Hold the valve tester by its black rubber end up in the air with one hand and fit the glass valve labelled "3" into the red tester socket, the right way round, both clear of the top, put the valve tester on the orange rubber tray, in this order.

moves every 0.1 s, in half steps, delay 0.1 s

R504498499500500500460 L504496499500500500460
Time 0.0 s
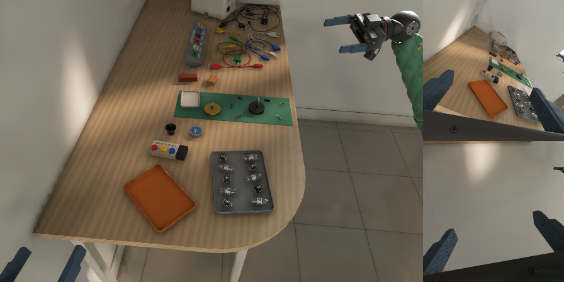C549 R592615457402507484517514402110e718705425 L435634304514513598594467491110e493721200

R501498497502498499460 L505498502498498501460
R498500494504498500460 L506502510497498499460
R491508488509494501460 L515508526492494497460
R483516479516486498460 L524518549485486495475
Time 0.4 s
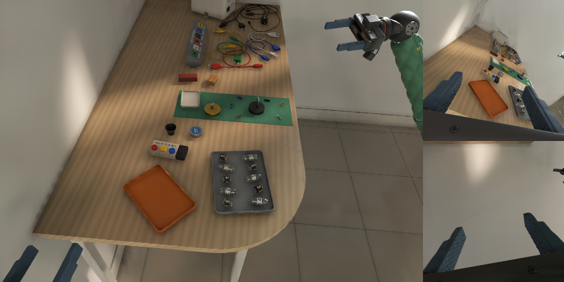C549 R590616455402508481520518404067e717705425 L436636307512516598594465494069e493720198

R476522471523480497460 L530526565480480493500
R470524467525478499479 L536532574477478490500
R467528466527478498500 L538536580474476489500e471450481
R469528465529478497500 L537534578475476491500e463442489
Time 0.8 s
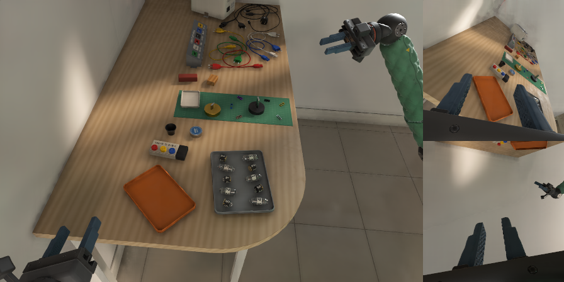C549 R583621449406514468535534413025e710706426 L443643324498532595590460515062e490712193

R469528465529478497500 L537534578475476491500e454432499
R470528467529478497500 L539534577475476491500e448424510
R472526468527478498500 L538532573475478491500e445424524
R476524471523480499500 L535528566477480492500e445416529
